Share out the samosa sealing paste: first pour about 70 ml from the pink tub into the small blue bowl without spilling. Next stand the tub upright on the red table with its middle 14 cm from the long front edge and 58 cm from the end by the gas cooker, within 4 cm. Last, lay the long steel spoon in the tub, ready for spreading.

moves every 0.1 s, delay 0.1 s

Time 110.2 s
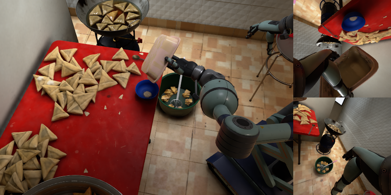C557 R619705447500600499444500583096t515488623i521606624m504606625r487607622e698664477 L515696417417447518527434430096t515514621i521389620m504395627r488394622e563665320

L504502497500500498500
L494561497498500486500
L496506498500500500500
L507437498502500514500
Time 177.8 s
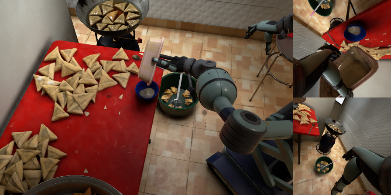C557 R619706447500600499444501583096t515488623i521606624m504606625r487607622e698664477 L508696419405476520506423436096t516513621i521389620m504395626r488394622e567657318

L511356497502500512500
L511359497502500512500
L504467498501500503500e507485512
L494592499499500493500e465537515
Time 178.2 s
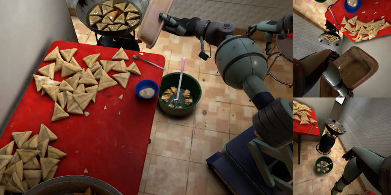C557 R619706447500600499444501583096t515488623i521606624m504606625r487607622e698664477 L512641418410462520517426435096t516513621i521389620m504395626r488394622e583634314

L486646499498499488500e451558518
L488631499499500489500
L496606499499500492500
L501566497499500495500
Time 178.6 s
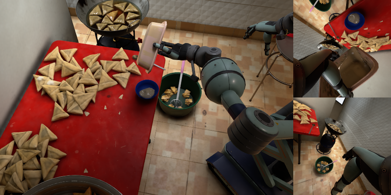C557 R618706447501600499444501583096t515488623i521606624m504606625r487607622e698664477 L507686419405474519508424436096t516513621i521389620m504395626r488394622e569653317

L501525497
L499502498
hold
hold
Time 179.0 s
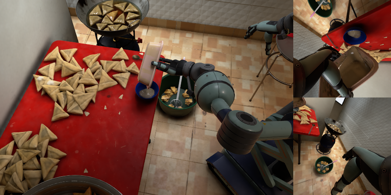C557 R619706447500600499444501583096t515488623i521606624m504606625r487607622e698664477 L507704419404479520504423436096t516513621i521389620m504395626r488394622e565660320

hold
hold
hold
hold
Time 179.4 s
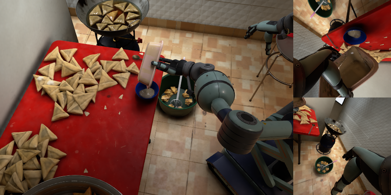C557 R619706447500600499444501583096t515488623i521606624m504606625r487607622e698664477 L507704419404479520504423437096t516513621i521389620m504395626r488394622e565659320

hold
hold
hold
hold
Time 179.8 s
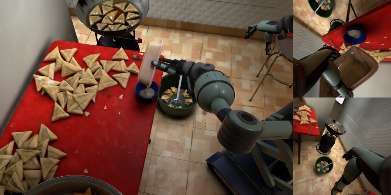C557 R619706447500600499444501583096t515488623i521606624m504606625r487607622e698664477 L507704419404479520504423437096t516513621i521389620m504395626r488394622e565659320

hold
L508501495504501511500
L516502493508502522500
L521502493508502528500
